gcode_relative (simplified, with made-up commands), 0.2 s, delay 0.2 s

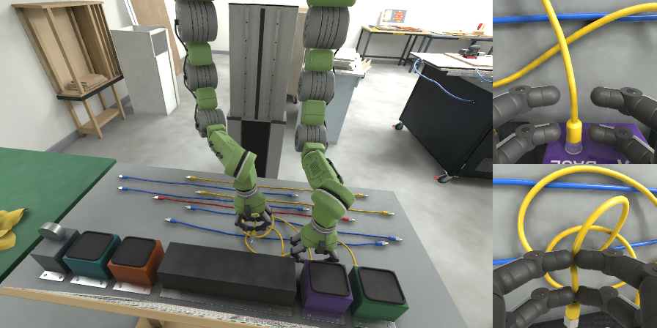R 435 50 56, 0 21 -98, -2 98 21, 0, tips 19 -9 132, 18 8 132, -18 7 132, -18 -8 132. L 511 220 33, 0 0 -100, 1 100 0, 24, tips 19 20 130, 18 -20 131, -18 -20 131, -18 20 130. Base. Camera 899 58 662, -79 -8 -61, -12 99 3

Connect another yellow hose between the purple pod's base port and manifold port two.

T1 G91 G1 X0.6 Y12.8 Z0.0 A-0.3 B-0.6 C0.7 S0.0
T2 G91 G1 X-13.6 Y11.5 Z13.0 A0.0 B0.0 C0.0 S21.8
